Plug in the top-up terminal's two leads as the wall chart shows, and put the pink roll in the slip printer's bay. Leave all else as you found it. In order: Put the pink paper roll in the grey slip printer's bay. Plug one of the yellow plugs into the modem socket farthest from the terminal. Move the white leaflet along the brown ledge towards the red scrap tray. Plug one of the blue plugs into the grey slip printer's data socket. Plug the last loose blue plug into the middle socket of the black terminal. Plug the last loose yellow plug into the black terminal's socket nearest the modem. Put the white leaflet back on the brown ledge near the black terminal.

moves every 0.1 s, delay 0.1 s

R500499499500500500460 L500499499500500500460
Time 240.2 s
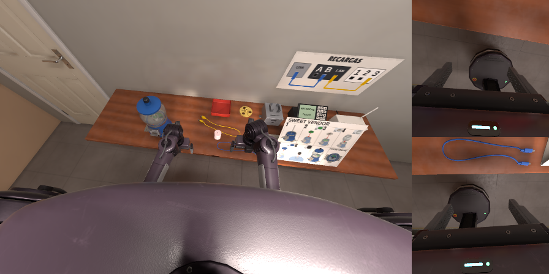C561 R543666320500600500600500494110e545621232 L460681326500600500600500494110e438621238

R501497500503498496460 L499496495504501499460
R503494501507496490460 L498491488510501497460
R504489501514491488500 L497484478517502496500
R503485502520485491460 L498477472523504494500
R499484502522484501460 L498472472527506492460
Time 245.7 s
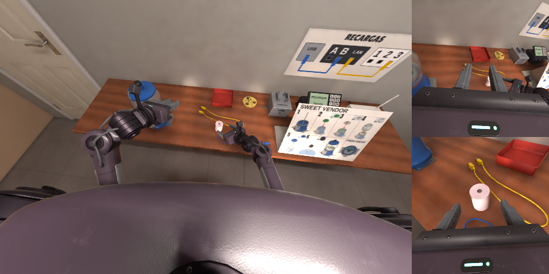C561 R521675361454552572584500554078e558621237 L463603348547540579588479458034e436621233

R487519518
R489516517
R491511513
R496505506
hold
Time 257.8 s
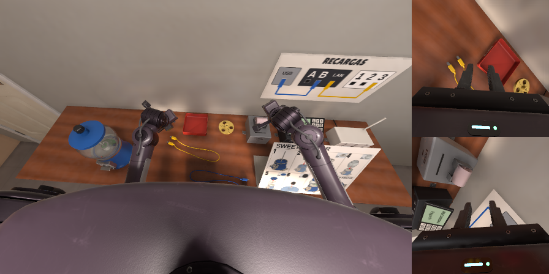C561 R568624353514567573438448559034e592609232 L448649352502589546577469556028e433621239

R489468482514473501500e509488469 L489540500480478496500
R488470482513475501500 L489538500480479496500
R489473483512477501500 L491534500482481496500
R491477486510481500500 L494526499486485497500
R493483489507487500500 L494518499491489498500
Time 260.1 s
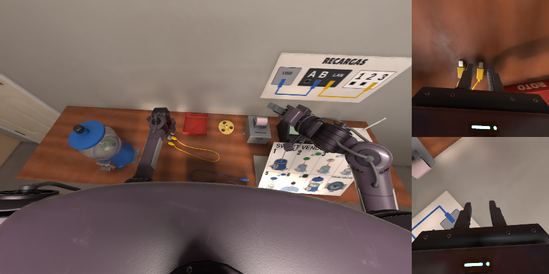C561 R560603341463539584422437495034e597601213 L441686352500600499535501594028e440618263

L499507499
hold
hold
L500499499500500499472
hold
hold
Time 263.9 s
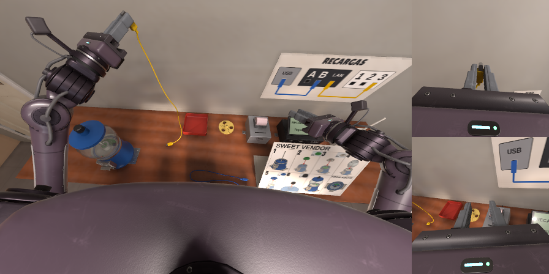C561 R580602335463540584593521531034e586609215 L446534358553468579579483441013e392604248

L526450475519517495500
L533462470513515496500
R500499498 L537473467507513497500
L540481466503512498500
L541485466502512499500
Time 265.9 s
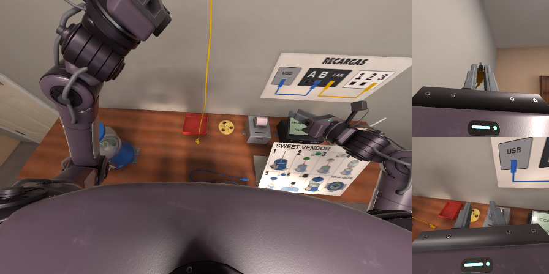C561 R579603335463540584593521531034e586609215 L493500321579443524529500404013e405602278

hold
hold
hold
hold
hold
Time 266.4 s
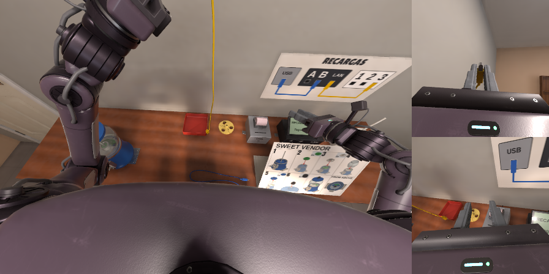C561 R580603335463540584593521531034e586609215 L493500321579443524529500404013e405602278

hold
hold
hold
hold
hold
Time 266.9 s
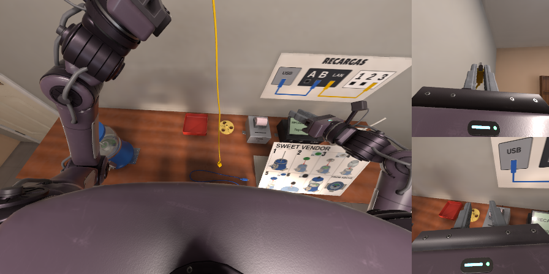C561 R580603335463540584593521531034e586609215 L493500321579443524529500404013e405602278

hold
hold
hold
hold
hold
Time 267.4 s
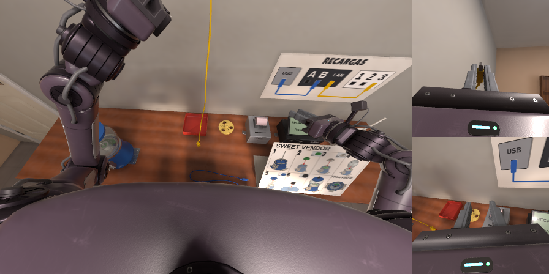C561 R580603335463540584593521531034e586609215 L493500321579443524529500404013e405602278

hold
hold
hold
hold
hold
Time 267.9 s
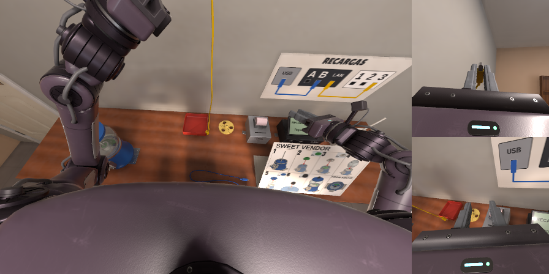C561 R580603335463540584593521531034e586609215 L493500321579443524529500404013e405602278

hold
hold
hold
hold
hold
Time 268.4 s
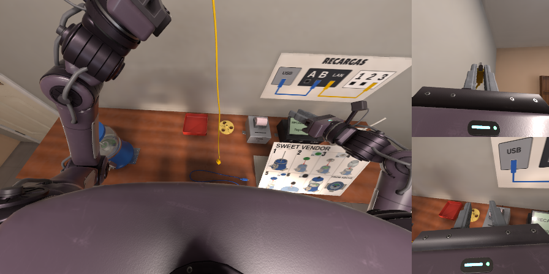C561 R580603335463540584593521531034e586609215 L493500321579443524529500404013e405602278

hold
hold
hold
hold
hold
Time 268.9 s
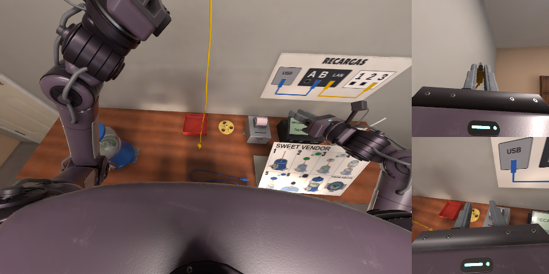C561 R580603335463540584593521531034e586609215 L493500321579443524529500404013e405602278

hold
hold
hold
hold
hold
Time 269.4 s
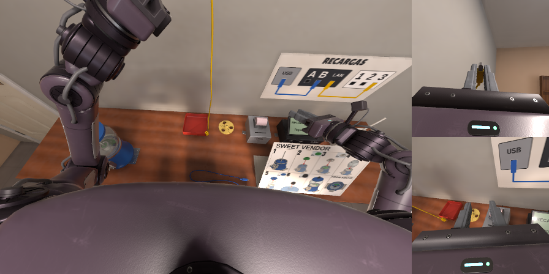C561 R580603335463540584593521531034e586609215 L493500321579443524529500404013e405602278

hold
hold
hold
hold
hold
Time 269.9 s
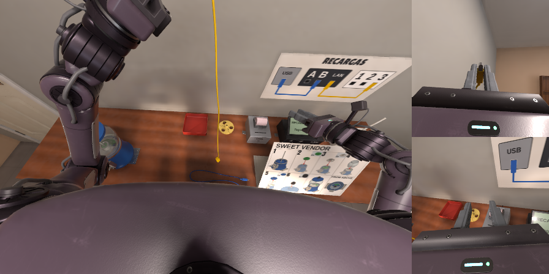C561 R580603335463540584593521531034e586609215 L493500321579443524529500404013e405602278

hold
hold
hold
hold
hold
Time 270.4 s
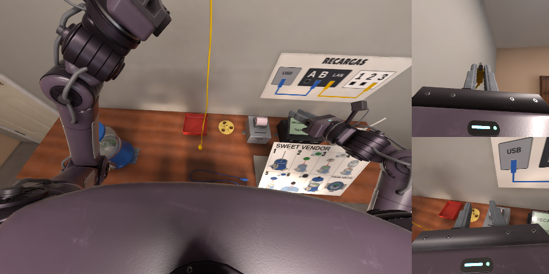C561 R580603335463540584593521532034e586609215 L493500321579443524529500404013e405602278

hold
hold
hold
hold
hold
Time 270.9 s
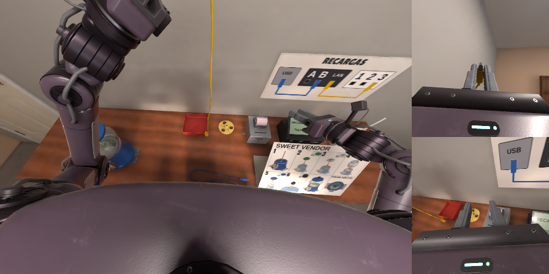C561 R580603335463540584593521531034e586609215 L493500321579443524529500404013e405602278

hold
hold
hold
hold
hold
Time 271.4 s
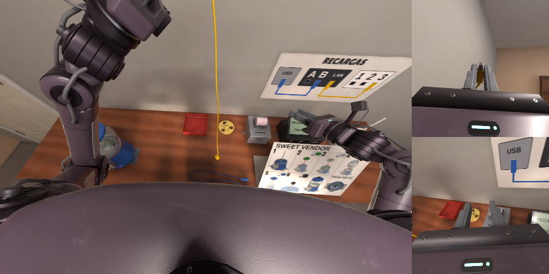C561 R580603335463540584593521531034e586609215 L493500321579443524529500404013e405602278

B498499500
B490497500
B477495500
B465492499
B455489499
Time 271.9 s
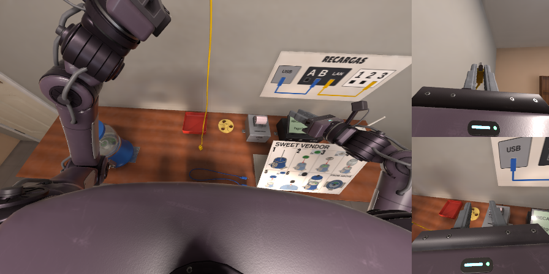C562 R580603334463540583593521531034e586609212 L492500320579443524529499404013e405602275

B448487499
B443485499
B440485499
B440485499
B444486499
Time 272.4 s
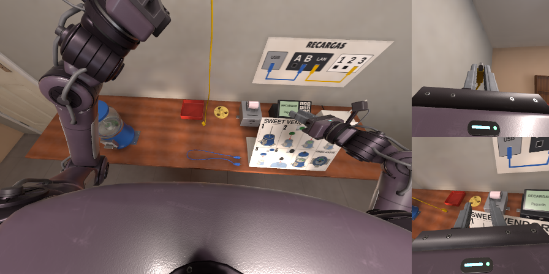C561 R580602335463540584593521532034e587609211 L493500320579443524529500404013e405602274

B450487499
B457489499
B466492499
B478495500
B490497500
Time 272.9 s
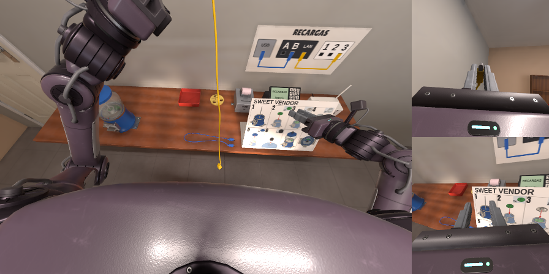C561 R579603336463540584593521532034e586609217 L493500321579443524529500404013e404602279

B498497500
B501495500
B501490500
B500484500
B500478500
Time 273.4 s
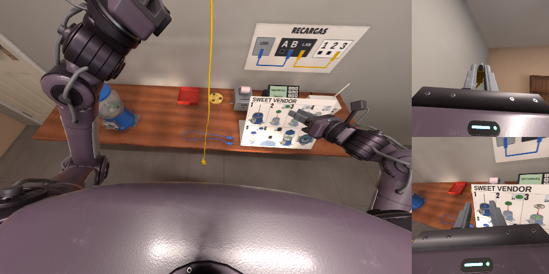C561 R580603335463540584593521531034e587609214 L493500321578443524529499404013e406602277

B500473500
B500469500
B500466500
B500462500
B500458500
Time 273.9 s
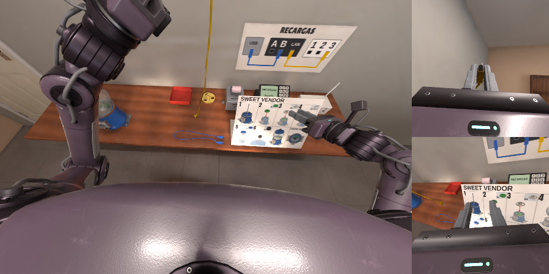C561 R580603335463540584593521531034e586609215 L493500321579443524529500404013e405602278

B500454500
B500450500
B500447500
B500445500
B500442500
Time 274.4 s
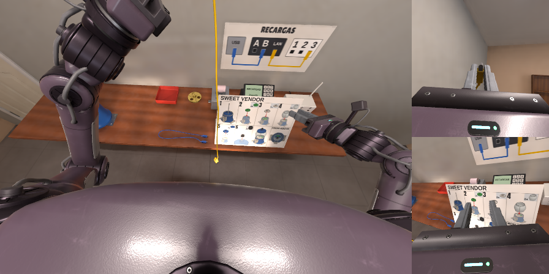C561 R580602335463540584593521531034e589609215 L493500320579443524529500404013e408602278

B500440501
B500438501
B500437500
B500436500
B500436500
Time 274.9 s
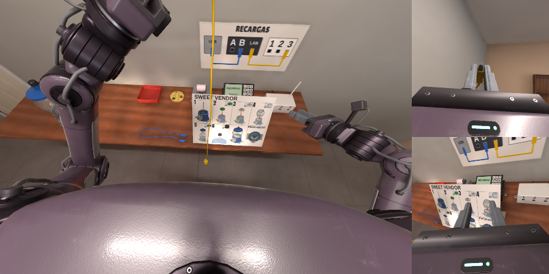C561 R580603335463540584593521531034e586609215 L493500321579443524529500404013e405602278

B500436500
B500436500
B500436500
B500437500
B500439500
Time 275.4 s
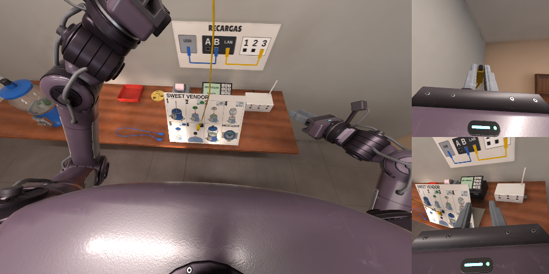C561 R580603335463540584593521532034e586609215 L493500321579443524529500404013e405602278

B500441500
B500442500
B500445501
B500448501
B500451500
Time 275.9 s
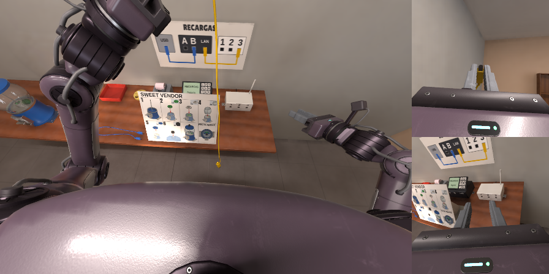C561 R579603335463540584593521532034e585609215 L492500321579443524529500404013e404602278

B500454500
B500458500
B500462500
B500467500
B500471500
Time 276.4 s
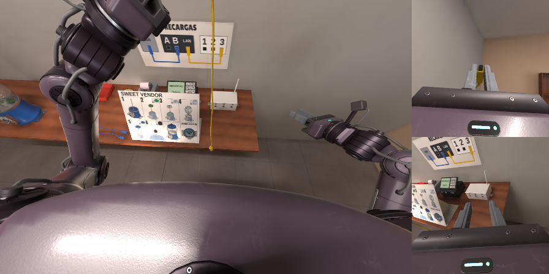C561 R579603335462540584593521532034e585609215 L492500321579443524529500404013e404602278

B500475500
B500480500
B500485500
B500489500
hold
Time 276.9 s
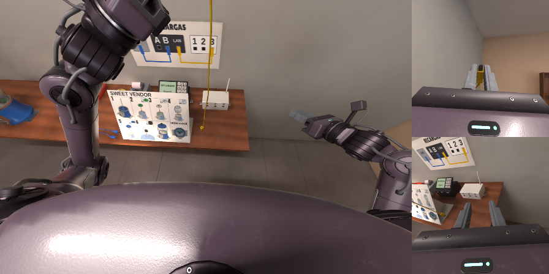C561 R579603335462540584593521532034e585609215 L492500321579443524529500404013e404602278

B502498500
B509496500
B520492500
B530489500
B538486500
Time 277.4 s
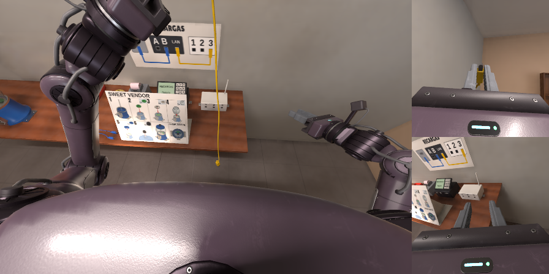C561 R580602336463540584593520532034e588610218 L492500321578443524529500404013e406602281

B544483500
B548481500
B549481501
B549481501
B547482500
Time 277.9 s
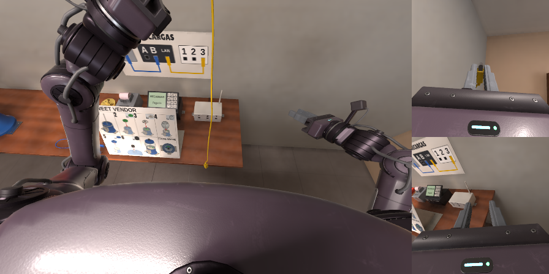C561 R580603335463540584593521531034e586609215 L493500321579443524529500404013e404602278

B542484500
B535487500
B527490500
B517493500
hold
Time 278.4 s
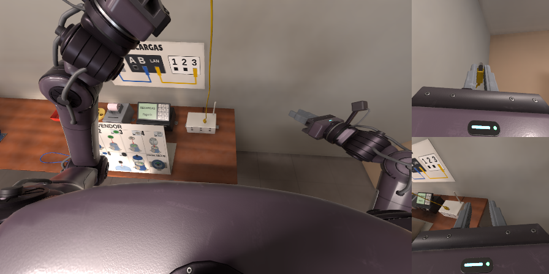C562 R579603334462540584593521532034e585609213 L492500320579443524529500404013e404602276

hold
hold
hold
hold
hold
